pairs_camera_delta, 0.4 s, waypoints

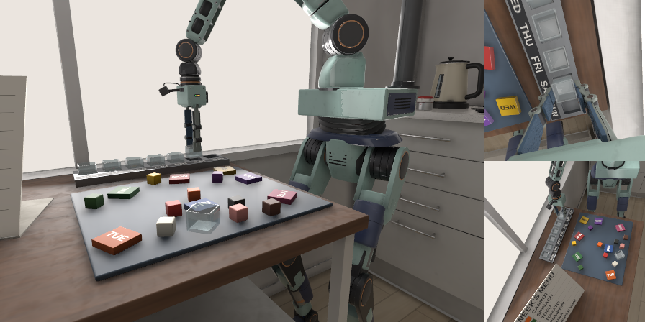R -156 -56 951, 1 97 23, -53 -19 83, 43. Base. Camera 235, 0 -97 -23

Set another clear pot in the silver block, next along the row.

position x=+0 y=+17 z=+4 rotation rx=+0.0 ry=+0.0 rz=+0.1 grip=-9 | base forward=+0 left=+0 turn_left=+0.0
